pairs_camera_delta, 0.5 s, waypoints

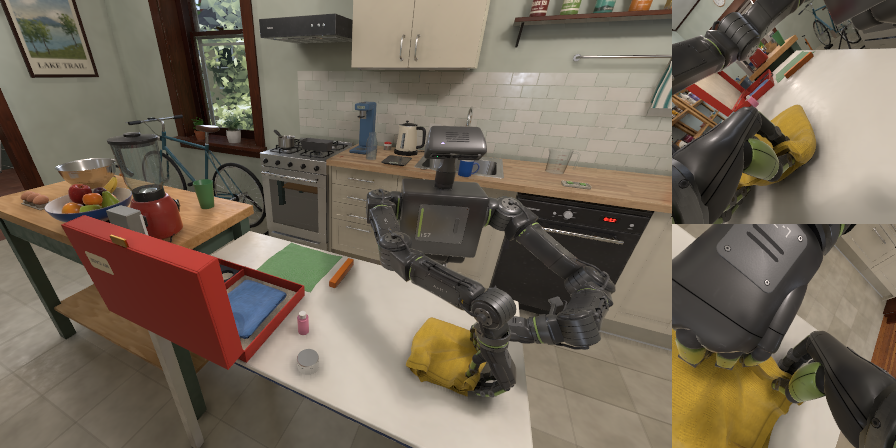R 331 365 711, -38 71 59, 79 58 -19, 3, tips 16 34 125, 21 52 125, 4 51 126, -13 47 122, -28 49 109. L 382 310 797, -32 76 57, 82 52 -24, 2, tips 15 -35 124, 21 -52 126, 6 -52 126, -13 -45 120, -28 -49 109. Base. Camera 1469, 1 -89 -45

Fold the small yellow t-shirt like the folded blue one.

R: position x=-6 y=-28 z=-9 rotation rx=-1.9 ry=+1.5 rz=-3.0 grip=-3 thumb thumb_x=+6 thumb_y=+48 thumb_z=-28 index index_x=-2 index_y=-24 index_z=-13 middle middle_x=+1 middle_y=-15 middle_z=-8 ring ring_x=+0 ring_y=+1 ring_z=+0 little little_x=+0 little_y=+1 little_z=+0 | L: position x=-7 y=-27 z=-9 rotation rx=-1.2 ry=+0.9 rz=-2.6 grip=-2 thumb thumb_x=+6 thumb_y=-42 thumb_z=-24 index index_x=-4 index_y=+28 index_z=-16 middle middle_x=-2 middle_y=+14 middle_z=-8 ring ring_x=+1 ring_y=+4 ring_z=-2 little little_x=+0 little_y=-1 little_z=+0 | base forward=+0 left=+0 turn_left=+0.0
